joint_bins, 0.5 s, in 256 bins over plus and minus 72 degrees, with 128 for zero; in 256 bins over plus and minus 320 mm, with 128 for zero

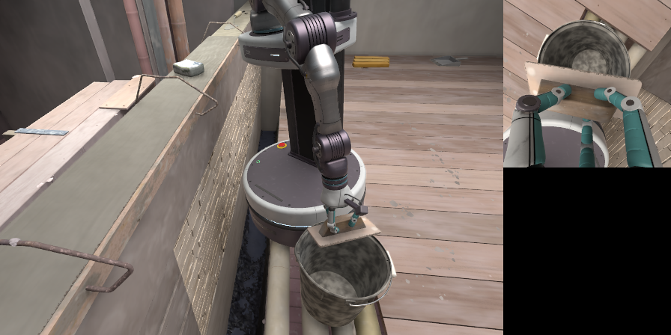R joints -61 101 62 7 107, 304 315 354, -3 26 -96, 68 -70 -21, 33, tips 0 -30 121, 16 9 121, -18 10 123. Torso joints 451. Camera 775 520 906, -51 -60 -61, -75 66 -2

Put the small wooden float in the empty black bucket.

129 127 130 128 127 38 128 128 128 128 128 128 128 128 128 111
